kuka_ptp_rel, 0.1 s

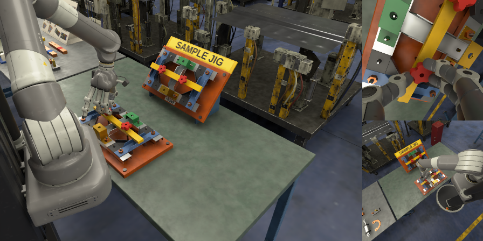R joints -99 43 -47 109 24 71 146, 252 434 118, -20 -8 -98, -72 -66 20, 27, tips 0 -29 175, 30 9 178, 0 21 178, -30 95 176. Torso joints 838. Base. Camera 105 -615 812, 35 72 -60, 90 -43 1

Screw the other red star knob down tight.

PTP_REL {A1 0.06, A2 0.03, A3 0.04, A4 -0.05, A5 -0.02, A6 0.02, A7 -0.01}
GRIP(30.5)
SET_thumb({thumb_x 0.0, thumb_y -5.3, thumb_z 1.0})
SET_index({index_x 0.0, index_y 4.1, index_z 1.1})
SET_middle({middle_x 0.0, middle_y 4.1, middle_z 1.1})
